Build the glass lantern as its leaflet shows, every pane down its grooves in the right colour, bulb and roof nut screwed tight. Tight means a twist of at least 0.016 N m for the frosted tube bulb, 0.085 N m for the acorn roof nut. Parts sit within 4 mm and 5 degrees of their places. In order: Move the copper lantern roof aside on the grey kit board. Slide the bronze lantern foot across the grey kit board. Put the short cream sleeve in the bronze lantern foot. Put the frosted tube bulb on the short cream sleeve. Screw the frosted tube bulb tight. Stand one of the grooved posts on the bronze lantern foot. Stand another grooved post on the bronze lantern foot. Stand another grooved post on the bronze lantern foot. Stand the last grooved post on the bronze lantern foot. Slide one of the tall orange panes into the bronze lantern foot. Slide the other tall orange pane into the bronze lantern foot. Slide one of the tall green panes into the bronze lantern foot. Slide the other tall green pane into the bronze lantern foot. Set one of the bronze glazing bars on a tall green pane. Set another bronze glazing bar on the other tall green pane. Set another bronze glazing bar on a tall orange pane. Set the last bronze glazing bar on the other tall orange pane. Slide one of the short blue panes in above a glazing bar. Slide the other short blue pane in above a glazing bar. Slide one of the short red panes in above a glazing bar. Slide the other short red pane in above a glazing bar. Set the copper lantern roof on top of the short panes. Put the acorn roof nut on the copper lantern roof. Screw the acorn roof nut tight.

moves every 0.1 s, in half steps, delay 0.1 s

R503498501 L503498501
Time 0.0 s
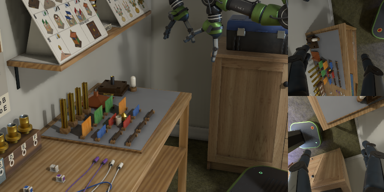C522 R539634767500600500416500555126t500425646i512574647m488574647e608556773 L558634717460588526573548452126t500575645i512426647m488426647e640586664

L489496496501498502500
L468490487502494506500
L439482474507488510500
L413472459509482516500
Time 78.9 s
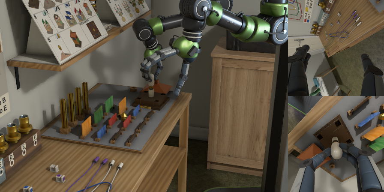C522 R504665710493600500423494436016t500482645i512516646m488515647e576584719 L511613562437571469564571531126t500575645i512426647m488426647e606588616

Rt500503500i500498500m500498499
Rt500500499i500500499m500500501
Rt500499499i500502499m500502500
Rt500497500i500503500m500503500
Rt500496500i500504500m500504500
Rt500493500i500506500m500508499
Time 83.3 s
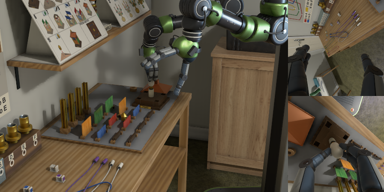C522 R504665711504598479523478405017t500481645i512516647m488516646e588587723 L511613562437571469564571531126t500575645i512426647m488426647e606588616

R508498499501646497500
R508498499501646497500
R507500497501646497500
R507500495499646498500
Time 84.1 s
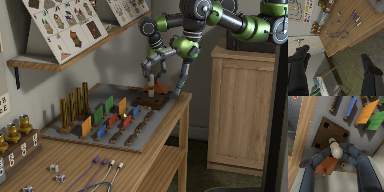C522 R505665710478598499403478490017t500481646i512516647m488515646e583586722 L511613562437571469564571531126t500575645i512426647m488426647e606588616

R499498494497644499500
R498498494497646499500
R498498496498646501500
R497498497498646501500
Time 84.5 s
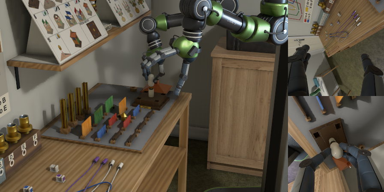C522 R504666710485598515428479566017t500481646i512516647m488516646e583586723 L511613562437571469564571531126t500575645i512426647m488426647e606588616

R497500497498646501500
R497500499498646501500
R496498500498646501500
R496498502499646503500
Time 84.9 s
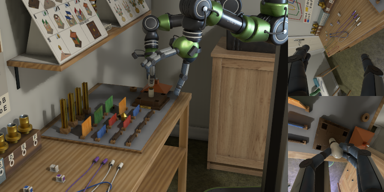C522 R504666710501598522503478598017t500482646i512516647m488516646e587587724 L511614562437571469564571531126t500575645i512426647m488426647e606588616

R496500502501642502500
R497500503501634502500
R499498503499606503500
R501498502499564503500
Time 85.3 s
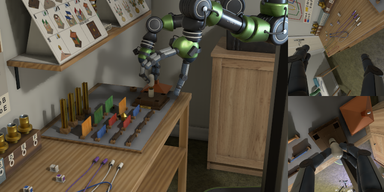C522 R503666710517598514573478565017t500482646i512516647m488516646e590587724 L511614562437571469564571531126t500575645i512426647m488426647e606588616

hold
hold
R502498499500502500500
hold
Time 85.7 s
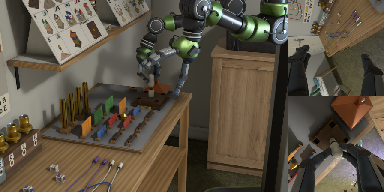C522 R503666710518598510584479549017t500482646i512516647m488516646e592587724 L511614562437571469564571531126t500575645i512426647m488426647e606588616

hold
Rt500505499m500498500
Rt500502500i500499500m500499500
Rt500499500i500501500m500501500
Rt500498500i500502500m500502500
Rt500496500i500503500m500503500
Rt500495500i500504500m500504500
Rt500494500i500507500m500506500
R501500502
Rt500498500i500503500m500504500
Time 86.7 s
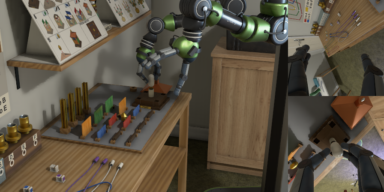C522 R503666710518598510584479550027t500476646i512521647m488521647e592587724 L511614562437571469564571531126t500575645i512426647m488426647e606588616

hold
R503498501500496500500
R504498500500468500500
R506498498500434500500
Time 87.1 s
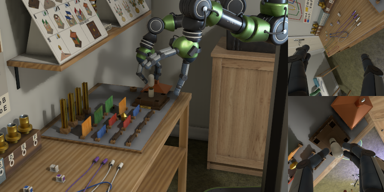C522 R503666710518598511583479551033t500474646i512525647m488524647e592587724 L511614562437571469564571531126t500575645i512426647m488426647e606588616

R506500498500398500500
R506500498498374501500
R506500498498360501500
R504498498498356501500
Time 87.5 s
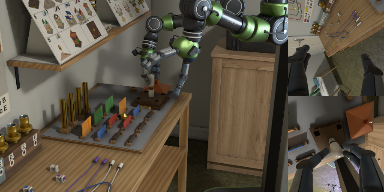C522 R504666710509598520541478588033t500474646i512524647m488524647e590587724 L511614562437571469564571531126t500575645i512426647m488426647e606588616

R504498500498354501500
R504498500497354499500
R505500502497354499500
R505498502499354498500
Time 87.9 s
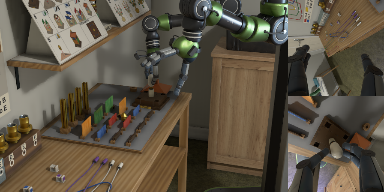C522 R504666710491598520461478589033t500474646i512524647m488524647e587587724 L511614562437571469564571531126t500575645i512426647m488426647e606588616

R506498504499354498500
R506498504499356498500
R504498505499356498500
R504500505500356500500
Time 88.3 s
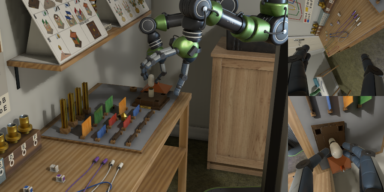C522 R504666710479598506407479529033t500474646i512524647m488524647e583586723 L511614562437571469564571531126t500575645i512426647m488426647e606588616

R502500504500354500500
R502500504502354499500
R500498504502354499500
R500498504502354499500
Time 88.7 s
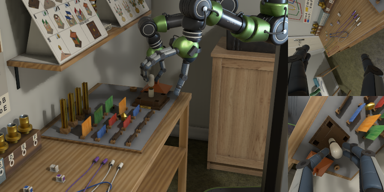C522 R504666710481598489416478450033t500474646i512524647m488524647e582586722 L511614562437571469564571531126t500575645i512426647m488426647e606588616

R500498504502354499500
R499498503502354499500
R498498501503354501500
R498498501501354502500
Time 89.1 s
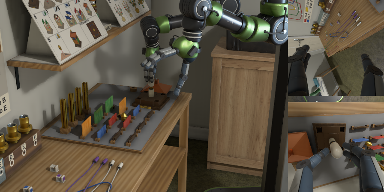C522 R504666711497598479483479404033t500474646i512524647m488524647e585587722 L511614562437571469564571531126t500575645i512426647m488426647e606588616

R498500501501356502500
R498498501501356502500
R497500499501356502500
R499500498501356502500
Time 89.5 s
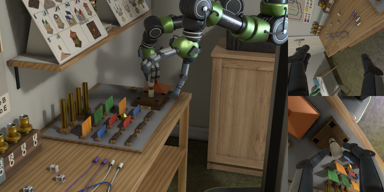C522 R504666710514598483561478424033t500474646i512524647m488524647e589587723 L511614562437571469564571531126t500575645i512426647m488426647e606588616

R499498498499362503500
R499498498499374503500t500505500i500494500m500495500
R498498501499414503500t500506500
R498498501499454503500t500506500i500493500m500494500
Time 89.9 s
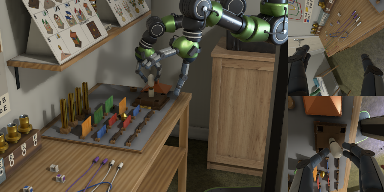C522 R504666710522598498597478488029t500476646i512522647m488523647e591587724 L511614562437571469564571531126t500575645i512426647m488426647e606588616

Rt500506499i500493499m500494499
Rt500506500i500493500m500494500
R503500501t500506500i500498499m500495500
Rt500501499i500497499m500499500
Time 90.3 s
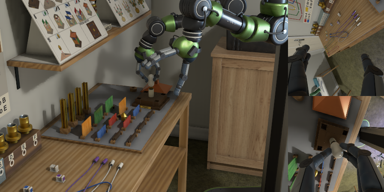C522 R503666710521598500598479501018t500482646i512517648m488517647e592587724 L511613562437571469564571531126t500575645i512426647m488426647e606588616

Rt500504498i500495498m500498499
R503500501500506500500t500506497i500493497m500496498
R503500503500532500500
R503500503500566500500
R504500505502602499500
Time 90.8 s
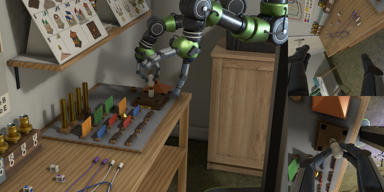C522 R503666710521598499598479496017t500482646i512517647m488516646e592587724 L511614562437571469564571531126t500575645i512426647m488426647e606588616

R504500505502626499500
R504500505502640499500
R506500504502646499500
R506500504502646499500
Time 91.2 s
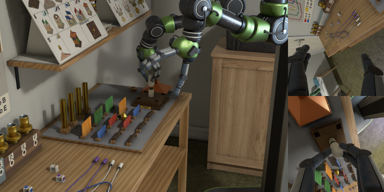C522 R503666711516598486575478437017t500481646i512516646m488516646e590587723 L511614562437571469564571531126t500575645i512426647m488426647e606588616

R508500503502646499500
R507500501502646499500
R509500501502646499500
R508498499501646497500
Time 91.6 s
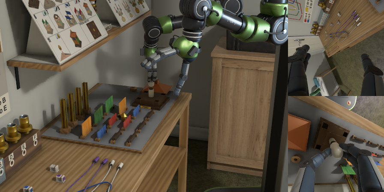C522 R504666711500598478502478402017t500482645i512516646m488516646e587587723 L511613562437571469564571531126t500575645i512426647m488426647e606588616

R507500497501646497500
R507500495498646496500
R505498496499646498500
R504498494499646498500t500507498i500496499
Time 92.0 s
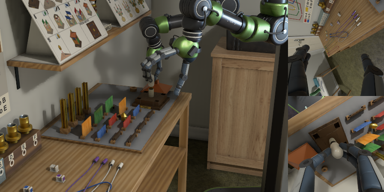C522 R505666711484598486428479434017t500482645i512516646m488516646e583586722 L511613562437571469564571531126t500575645i512426647m488426647e606588616

R504498494499646498500
R501498493497646499500
R499500494497646499500
R498500494497646499500
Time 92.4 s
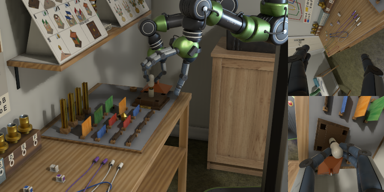C522 R505666710479598504403478511017t500482645i512516647m488516646e582586723 L511613562437571469564571531126t500575645i512426647m488426647e606588616

R498498494497646499500
R496498495496646502500
R497500497496646502500
R495500498499646503500
